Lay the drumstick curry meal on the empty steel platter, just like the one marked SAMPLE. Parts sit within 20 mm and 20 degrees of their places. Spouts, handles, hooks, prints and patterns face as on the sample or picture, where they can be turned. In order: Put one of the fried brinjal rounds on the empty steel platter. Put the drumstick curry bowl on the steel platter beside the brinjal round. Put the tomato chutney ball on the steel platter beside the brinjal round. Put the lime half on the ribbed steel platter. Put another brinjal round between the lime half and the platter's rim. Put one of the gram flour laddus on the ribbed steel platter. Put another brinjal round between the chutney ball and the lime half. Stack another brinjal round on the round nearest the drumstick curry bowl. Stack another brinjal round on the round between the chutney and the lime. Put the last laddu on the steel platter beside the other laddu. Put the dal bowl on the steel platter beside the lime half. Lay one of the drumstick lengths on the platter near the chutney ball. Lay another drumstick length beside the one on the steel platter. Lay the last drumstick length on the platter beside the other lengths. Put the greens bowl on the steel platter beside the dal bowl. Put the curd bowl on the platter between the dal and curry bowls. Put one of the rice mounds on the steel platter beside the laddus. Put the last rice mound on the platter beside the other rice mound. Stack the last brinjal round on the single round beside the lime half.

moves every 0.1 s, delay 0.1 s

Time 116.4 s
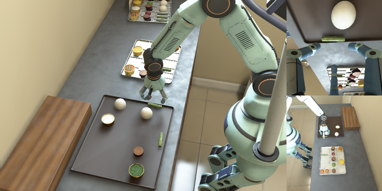C547 R510751488506598517432491573076t500454647i540524647m460523647e557619469

R501511500500501500500t500495500i504502500m496503500
R501521499500502500500
R501521499
R500516499m498501500
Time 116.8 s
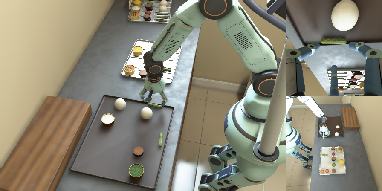C547 R510756487506598516434492574082t500451647i543525647m458525647e554621470

R501509500500500501500
R500505500
hold
hold
